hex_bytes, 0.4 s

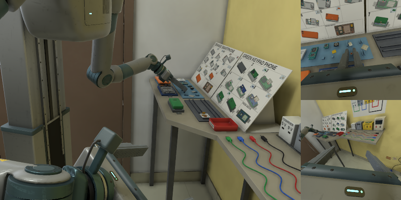R 36 305 440, 60 34 72, 63 36 -69, 128. L 216 437 1489, 80 59 9, 11 1 -99, 17. Base. Camera 470, 1 33 94, 100 -4 0

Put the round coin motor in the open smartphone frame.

8008008008008008000007F98047FE800800800EE1800800800
